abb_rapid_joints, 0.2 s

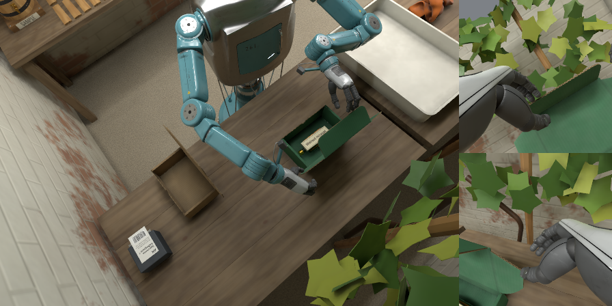R joints 81 27 -57 54 90 -58 21, 682 -131 1012, -15 61 -78, 98 17 -6, 36, tips 15 21 125, 21 72 125, 4 73 125. L joints 63 32 -64 131 -7 -93 78, 542 98 1065, 65 -11 -75, -76 -16 -63, 38, tips 15 -21 124, 21 -74 125, 4 -75 125. Torso joints 291. Base. Camera 837 -388 1927, -37 7 -93, 46 88 -11
T_ROB_R: MoveAbsJ [81.2,26.6,-57.5,54.5,89.6,-58.5,20.7], vmax, fine, tool0;
T_ROB_R: g_MoveTo 36.0;
T_ROB_R: Set_thumb [15.2,21.1,124.6];
T_ROB_R: Set_index [20.8,71.6,125.1];
T_ROB_R: Set_middle [4.1,72.5,125.3];
T_ROB_L: MoveAbsJ [63.0,31.9,-63.8,130.5,-7.4,-93.1,78.4], vmax, fine, tool0;
T_ROB_L: g_MoveTo 38.2;
T_ROB_L: Set_thumb [15.4,-21.2,124.0];
T_ROB_L: Set_index [20.8,-73.6,125.2];
T_ROB_L: Set_middle [3.7,-75.1,125.3];
Set_torso [290.7];
Set_base [0.0,0.0,0.0];

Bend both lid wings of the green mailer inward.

T_ROB_R: Set_thumb [15.5,20.8,124.2];
T_ROB_R: Set_index [20.8,71.9,125.2];
T_ROB_R: Set_middle [4.1,72.8,125.3];
T_ROB_L: MoveAbsJ [60.6,41.5,-55.3,134.3,6.9,-88.2,80.3], vmax, fine, tool0;
T_ROB_L: g_MoveTo 36.2;
T_ROB_L: Set_thumb [15.4,-20.6,123.9];
T_ROB_L: Set_index [21.1,-72.1,125.5];
T_ROB_L: Set_middle [4.5,-72.0,125.1];
